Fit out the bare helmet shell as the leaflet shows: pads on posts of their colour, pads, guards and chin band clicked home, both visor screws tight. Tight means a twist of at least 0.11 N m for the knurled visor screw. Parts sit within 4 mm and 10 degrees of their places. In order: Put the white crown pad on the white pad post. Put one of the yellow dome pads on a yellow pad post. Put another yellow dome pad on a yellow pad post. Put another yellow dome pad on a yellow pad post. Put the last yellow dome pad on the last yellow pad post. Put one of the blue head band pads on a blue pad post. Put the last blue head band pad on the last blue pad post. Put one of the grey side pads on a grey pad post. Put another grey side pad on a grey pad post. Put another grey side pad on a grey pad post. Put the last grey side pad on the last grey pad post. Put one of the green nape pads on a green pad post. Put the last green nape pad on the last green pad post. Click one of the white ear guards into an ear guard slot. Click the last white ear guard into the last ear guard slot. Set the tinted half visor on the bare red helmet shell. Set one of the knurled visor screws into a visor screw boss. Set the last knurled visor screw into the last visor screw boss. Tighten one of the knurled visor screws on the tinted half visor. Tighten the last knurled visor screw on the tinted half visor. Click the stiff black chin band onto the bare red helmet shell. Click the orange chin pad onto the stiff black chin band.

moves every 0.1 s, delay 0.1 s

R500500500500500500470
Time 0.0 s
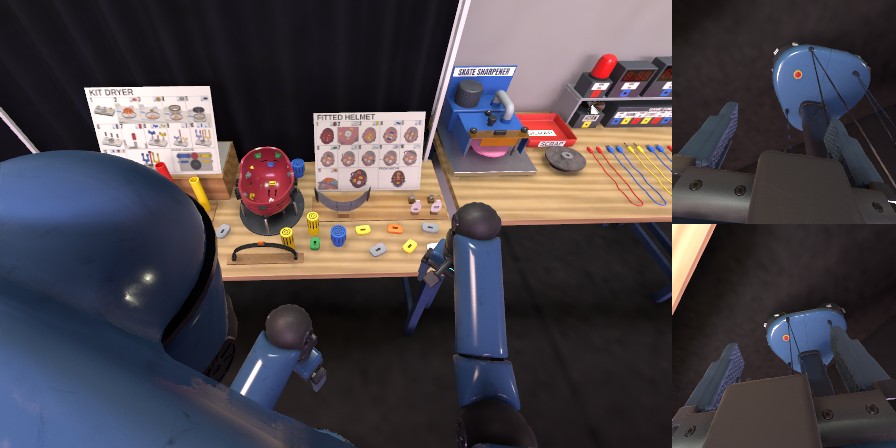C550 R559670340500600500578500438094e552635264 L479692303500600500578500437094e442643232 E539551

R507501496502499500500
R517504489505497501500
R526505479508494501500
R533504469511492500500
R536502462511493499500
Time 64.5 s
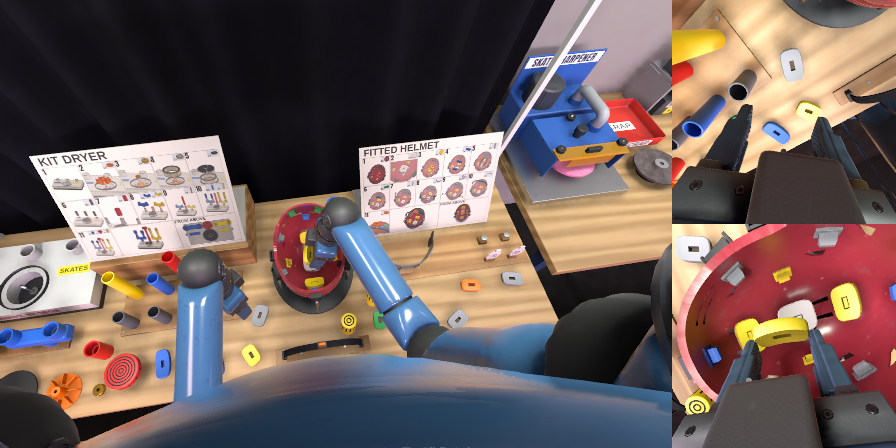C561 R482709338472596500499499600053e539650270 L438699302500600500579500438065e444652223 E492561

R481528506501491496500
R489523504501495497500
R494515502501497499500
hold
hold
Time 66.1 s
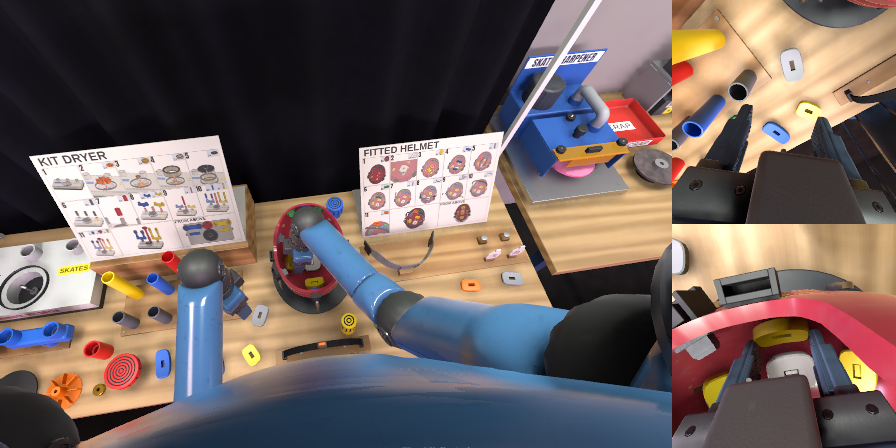C561 R469726341478598498485498599053e528645281 L438699302500600500579500438065e444652224 E492561

R496506499
R494507499
R492510498499500501500
R491513498
R490514498
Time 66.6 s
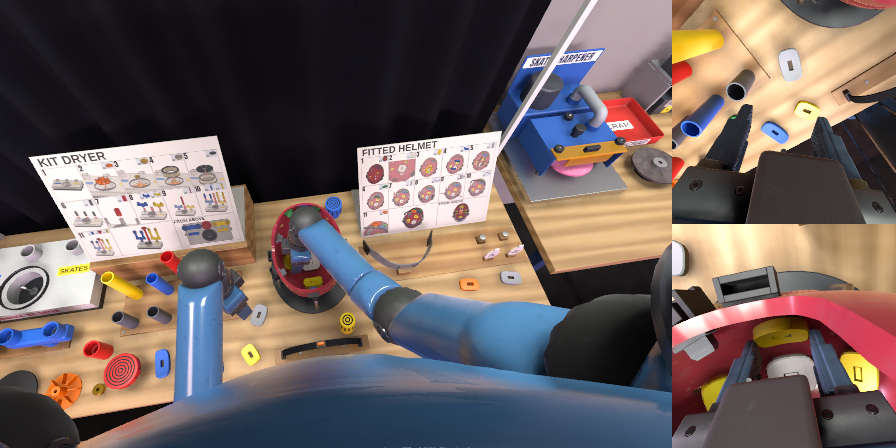C561 R467727342478597498485498599053e525644284 L437699303500600500579500438065e442652225 E492561

R491514498
R493511498
R497506499
R500501499
R503497499
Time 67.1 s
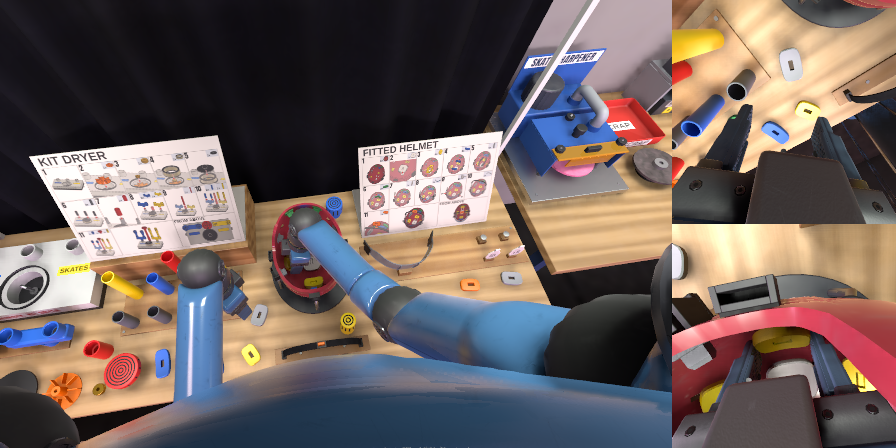C561 R467728342478597498485499599053e525644283 L437699302500600500579500438065e443652224 E492561

R505493500
hold
hold
hold
hold
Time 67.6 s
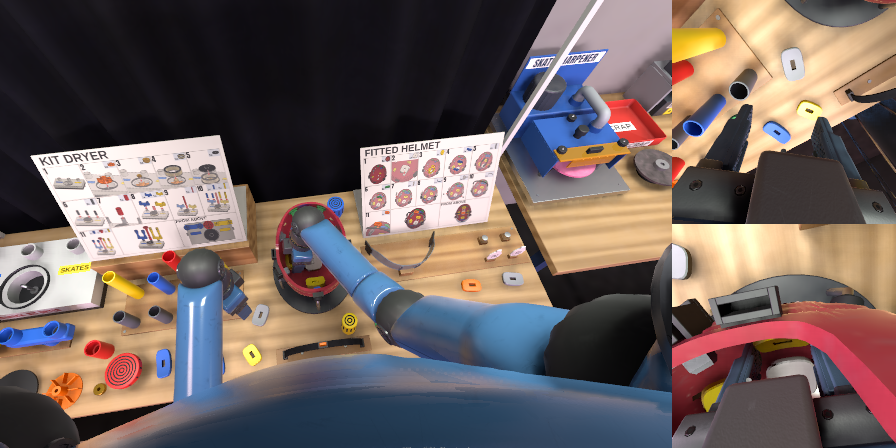C561 R468726342477597498485499599053e528645282 L438699302500600500579500438065e444652224 E492561

R504499499500500499510
R504499499500500499506
hold
hold
R504498500 L501501498500501501500
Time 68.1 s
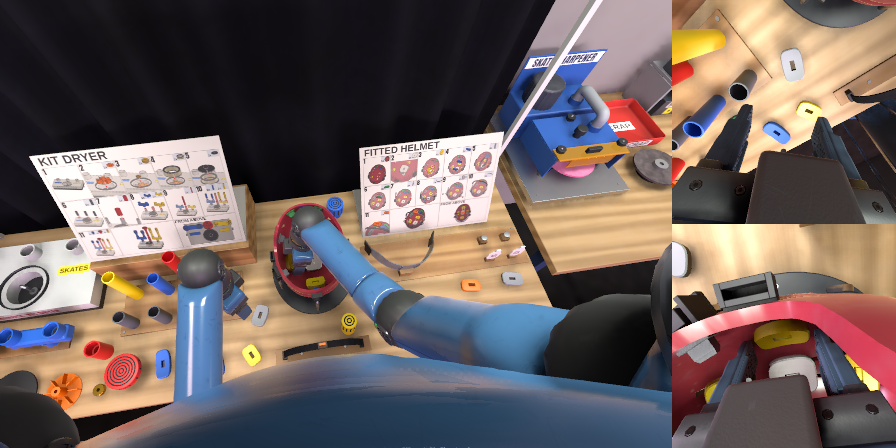C561 R469726341477597497485499599063e528645282 L438699302500600500579500438065e444652223 E492561

R506492501 L500511493495502505500
R511484501499502500500 L500522485490503509500
R517474499497506502500 L500531477486504514500
R524466496495511504500 L499535469483505519500
R532462494493515506500 L502534466481506519500
